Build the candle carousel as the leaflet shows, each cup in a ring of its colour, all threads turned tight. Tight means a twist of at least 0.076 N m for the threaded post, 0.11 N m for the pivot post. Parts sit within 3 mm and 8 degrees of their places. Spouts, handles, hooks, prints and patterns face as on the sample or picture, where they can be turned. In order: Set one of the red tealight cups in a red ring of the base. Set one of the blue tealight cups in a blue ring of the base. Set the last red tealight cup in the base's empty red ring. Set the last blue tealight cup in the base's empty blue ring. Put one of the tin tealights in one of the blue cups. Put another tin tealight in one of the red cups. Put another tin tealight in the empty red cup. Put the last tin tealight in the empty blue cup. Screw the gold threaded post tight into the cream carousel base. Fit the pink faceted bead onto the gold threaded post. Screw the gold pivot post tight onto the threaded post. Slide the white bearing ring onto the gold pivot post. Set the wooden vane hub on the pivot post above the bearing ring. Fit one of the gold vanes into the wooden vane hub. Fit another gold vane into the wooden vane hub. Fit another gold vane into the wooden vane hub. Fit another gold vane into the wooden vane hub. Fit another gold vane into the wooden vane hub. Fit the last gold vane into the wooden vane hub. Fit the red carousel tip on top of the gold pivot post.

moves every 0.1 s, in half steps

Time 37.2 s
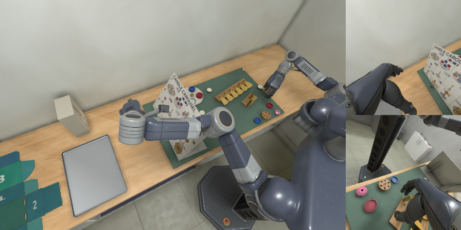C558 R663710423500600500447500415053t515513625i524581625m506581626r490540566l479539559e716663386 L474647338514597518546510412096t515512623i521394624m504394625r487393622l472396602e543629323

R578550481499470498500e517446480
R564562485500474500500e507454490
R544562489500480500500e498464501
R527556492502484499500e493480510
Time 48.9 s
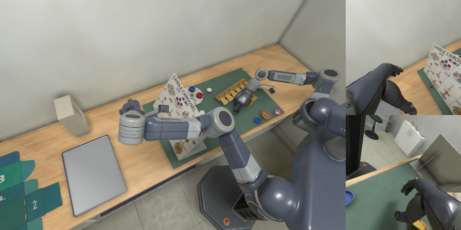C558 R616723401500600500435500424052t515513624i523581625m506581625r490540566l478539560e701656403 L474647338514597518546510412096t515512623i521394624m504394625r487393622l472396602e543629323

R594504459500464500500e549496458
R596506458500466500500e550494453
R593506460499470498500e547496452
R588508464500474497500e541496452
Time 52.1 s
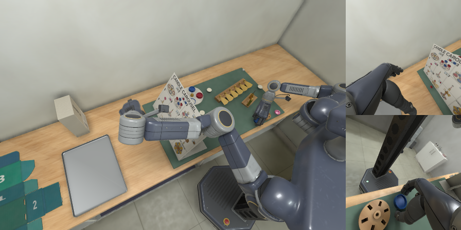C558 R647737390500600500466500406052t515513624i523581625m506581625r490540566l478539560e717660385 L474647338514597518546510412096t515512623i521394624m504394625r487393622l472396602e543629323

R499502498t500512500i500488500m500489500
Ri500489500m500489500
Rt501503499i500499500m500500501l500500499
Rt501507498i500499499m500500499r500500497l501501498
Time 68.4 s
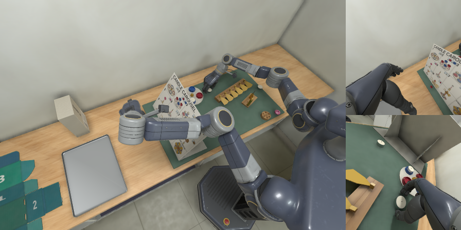C558 R573736449500600500418500443048t515515624i524579625m506579625r490540566l479539560e649669417 L474647338514597518546510412096t515512623i521394624m504394625r487393622l472396602e544629323

hold
R500500497t500509500i500492500m500492501
Rt500512500i500488500m500489501
R500500497t500511500i500489500m500488500
Rt501504499i500498499m500498499l500500499
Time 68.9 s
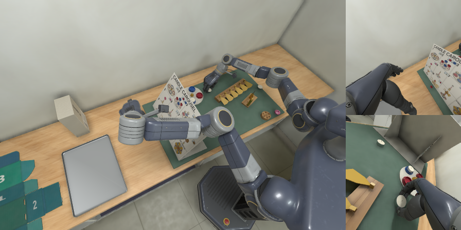C558 R573736449500600500418500443031t515524625i524570626m506569626r490540566l479539560e649669417 L474647338514597518546510412096t515512623i521394624m504394625r487393622l472396602e544629323

Rt501507499i499497499m500499499r500500498l501501498
Rt501511497i499496498m500498498r500500497l501500497
R502490496t501510498i499495499l501501497
R499478496t501511498i499493499m500495499r500500497
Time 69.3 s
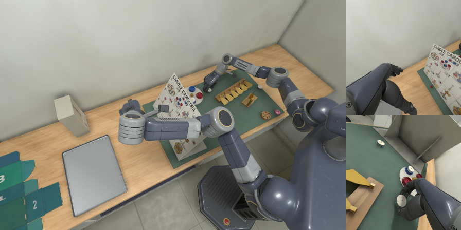C558 R573735449500600500418500443029t515526624i524570625m506570625r490540563l479539557e649669417 L474647338514597518546510412096t515512623i521394624m504394625r487393622l472396602e544629323

R490464490t501510498r500500497l501500498
R480458483l500500498
R464458472r500500497l500500498
R450464463e468480501
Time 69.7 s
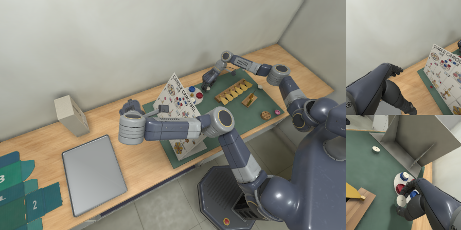C558 R567727444500600500418500443029t515525624i523570625m506569625r490540559l479540554e649665418 L474647338514597518546510412096t515512623i521394624m504394625r487393622l472396602e544629323

R442474459r500501497l500501498e463482498
R446488461e462492496
R459504468
R474514479t500510498r499501499l500501498
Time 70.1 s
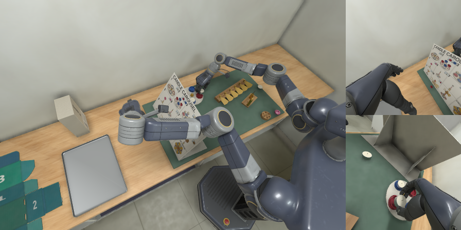C558 R556726437500600500418500443029t515525624i523570625m506569625r490541557l479541552e642663417 L474648337514597518546510412096t515512623i521394624m504394625r487393622l472396602e544629323

R489516488
R496512495
R502506499r500501499
hold
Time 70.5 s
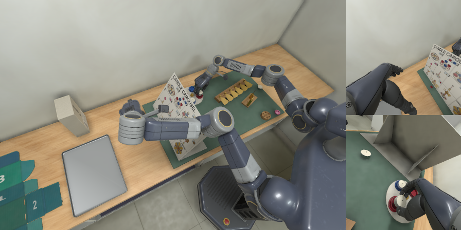C558 R555728437500600500418500443029t514525624i523570625m506569625r490542556l478541551e640665417 L474647337514597518546510412096t515512623i521394624m504394625r487393622l472396602e544629323

hold
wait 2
R503504498
R503510498
R504512499
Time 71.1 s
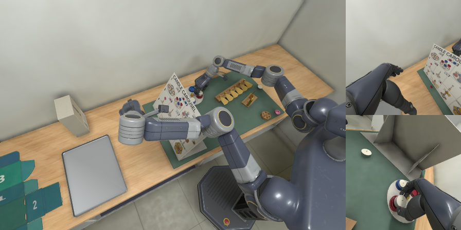C558 R555730437500600500418500443029t514525624i523570625m506569625r490543556l478541551e641665417 L474647337514597518546510412096t515512623i521394624m504394625r487393622l472396602e544629323

R503510498
R502510499
R500512497
R500512497
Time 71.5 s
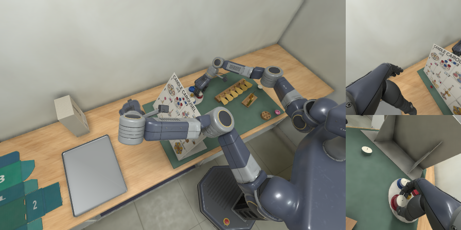C558 R555733437500600500418500443029t514525624i523570625m506569625r490543556l478541551e640667417 L474647337514597518546510412096t515512623i521394624m504394625r487393622l472396602e544629323

R503510498
R503506498
hold
hold
hold
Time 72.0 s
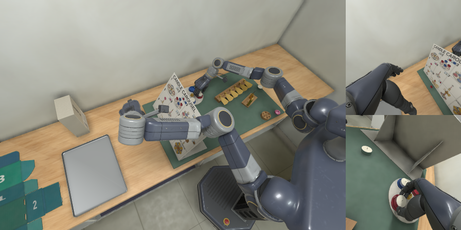C558 R555733437499600500418499443029t514525624i523569625m506569625r490543556l478541551e640668416 L474647337514597518546510412096t515512623i521394624m504394625r487393622l472396602e544629323

Re495514496
Rt502511498m500497500e495528494
Re491538492
Re492538489
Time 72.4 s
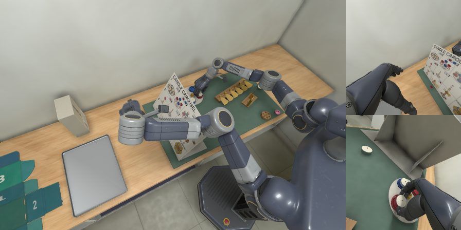C558 R555733437499600500418499443029t515525625i523569625m506569625r490543556l478541551e640673415 L474647337514597518546510412096t515512623i521394624m504394625r487393622l472396602e543629323

Re489536488
Re488536487
Re485536486
Re484534485
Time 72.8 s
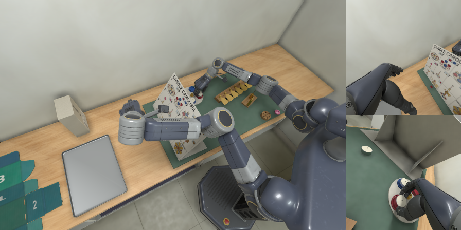C558 R555733437499600500418499443029t515525625i523569625m506568625r490543556l478541551e639680413 L474648337514597518546510412096t515512623i521394624m504394625r487393622l472396602e544629323

Re480534483
Rt500511497e480530483
R503504498t500506499i500497500m500499500e482522486
R503500498t500501500i500499500m500499500e484512492
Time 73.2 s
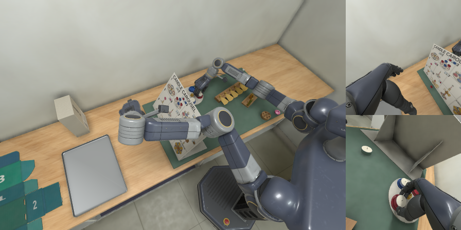C558 R555733437499600500418499443029t515525624i524570626m506569625r490543556l478541551e637687410 L474647337514597518546510412096t515512623i521394624m504394625r487393622l472396602e544629323

Rt500499500i500501500m500501500e488506494
Rt500497500i500503500m500503500
R500496497t500497500i500504500m500504500
R500486497t500493500i500507500m500508501r500499502l500499501
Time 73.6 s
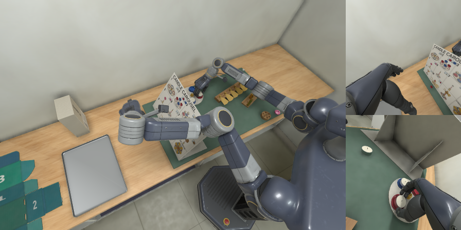C558 R555733437500600500418500443036t515521625i524573626m506572625r490543556l478541551e636688409 L474647337514597518546510412096t515512623i521394624m504394625r487393622l472396602e544629323

R502476493500502500500t501493500i500506500m500509501r500499504l500499503
R504468482500504500500m500505501l501498506
R506468465500508500500t500498500m500502500r500499506
R510472443500514500500
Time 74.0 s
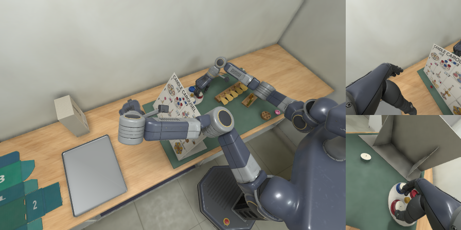C558 R556726431500600500415500448048t515515625i524578626m506578626r490541562l479539556e639689409 L474648337514597518546510412096t515512623i521394624m504394625r487393622l472396602e544629323

R511478424500520500500r500499505l500500502
R514484412500526500500r500500502l500500502
R514486405500530500500r500500502e543542478
R512490403499532498500l500500502
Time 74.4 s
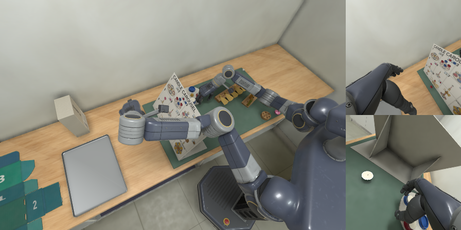C558 R559723412500600500406500466048t515515625i524578626m506579625r490540565l479539558e650699405 L474647337514597518546510412096t515512623i521394624m504394625r487393622l472396602e544629323

R512494403499534498500
R512496403500534500500
R512500406500530500500
R513504410500526500500
